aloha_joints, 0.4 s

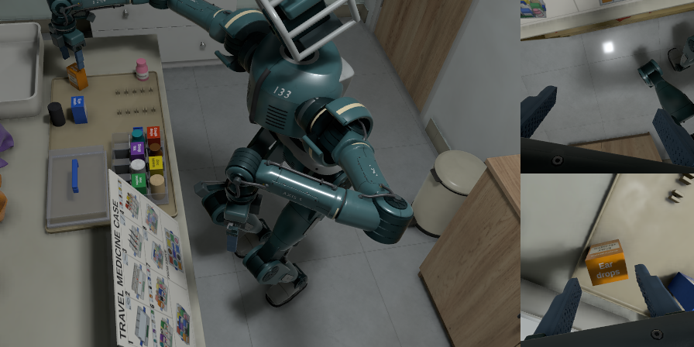R joints 97 74 -96 65 -88 92 -26, 445 -589 913, 0 0 -100, -29 96 0, 62. L joints 124 62 -106 116 111 -97 7, 381 269 1022, 0 0 -100, -72 -69 0, 110. Torso joints 326. Base. Camera 783 780 2008, -42 -48 -77, -82 57 9
[2.171, 1.083, -1.845, 2.024, 1.931, -1.688, 0.117, 1.00, 1.699, 1.297, -1.679, 1.140, -1.544, 1.602, -0.455, 0.56, 0.326, 0.000, 0.000, 0.000]

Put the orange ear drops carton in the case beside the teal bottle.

[2.171, 1.083, -1.845, 2.024, 1.931, -1.688, 0.117, 1.00, 1.627, 1.298, -1.693, 1.140, -1.528, 1.520, -0.455, 0.56, 0.326, 0.000, 0.000, 0.000]
